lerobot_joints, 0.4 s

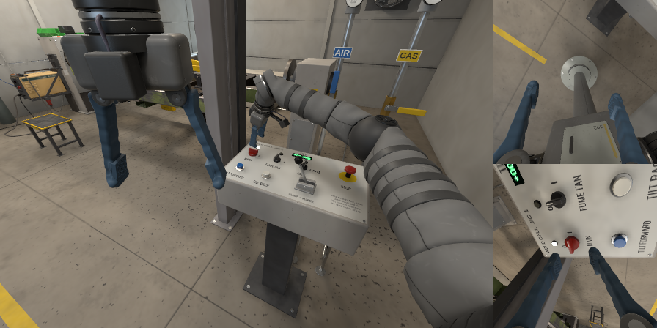R joints 95 35 -86 58 -131 93 -44, 771 -342 1065, 40 -6 -92, -57 76 -30, 50. L joints 130 16 -82 99 -92 124 -156, 340 -12 1277, 0 0 -100, -39 -92 0, 124. Camera 102 -32 1445, 77 -30 -57, -37 -93 0
{"right_j1.pos": 94.9, "right_j2.pos": 35.0, "right_j3.pos": -85.5, "right_j4.pos": 57.7, "right_j5.pos": -130.9, "right_j6.pos": 93.4, "right_j7.pos": -44.0, "right_grip.pos": 41, "left_j1.pos": 129.6, "left_j2.pos": 16.1, "left_j3.pos": -82.5, "left_j4.pos": 99.4, "left_j5.pos": -91.9, "left_j6.pos": 124.0, "left_j7.pos": -156.4, "left_grip.pos": 100}

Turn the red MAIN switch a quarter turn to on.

{"right_j1.pos": 97.4, "right_j2.pos": 39.6, "right_j3.pos": -86.3, "right_j4.pos": 67.4, "right_j5.pos": -131.3, "right_j6.pos": 97.7, "right_j7.pos": -41.1, "right_grip.pos": 41, "left_j1.pos": 129.7, "left_j2.pos": 16.1, "left_j3.pos": -82.5, "left_j4.pos": 99.4, "left_j5.pos": -91.9, "left_j6.pos": 124.1, "left_j7.pos": -156.5, "left_grip.pos": 100}
